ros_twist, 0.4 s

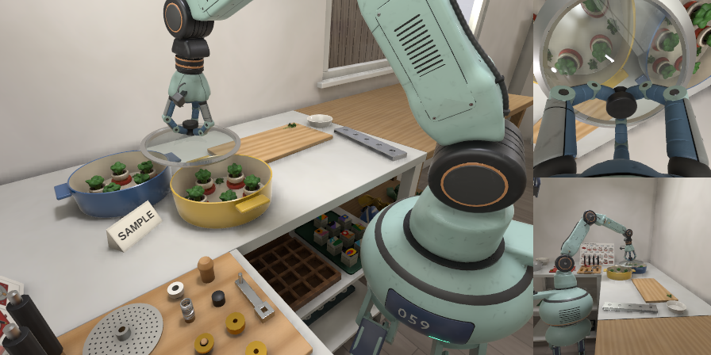R 37 -580 156, 2 -21 -98, 5 -98 21, 17, tips 0 -20 132, 14 6 133, -14 6 133. Base. Camera 481 -28 395, -71 -52 -48, -57 82 -4

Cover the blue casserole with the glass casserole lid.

twist: {linear: {x: 0.158, y: -0.176, z: -0.001}, angular: {x: -0.04, y: 0.01, z: 0.28}}
gripper: {position: 0.002}
thumb: {thumb_x: 0.000, thumb_y: 0.000, thumb_z: 0.000}
index: {index_x: 0.000, index_y: 0.000, index_z: 0.000}
middle: {middle_x: 0.000, middle_y: 0.000, middle_z: 0.000}
cmd_vel: {linear: {x: 0.000, y: 0.000}, angular: {z: 0.000}}
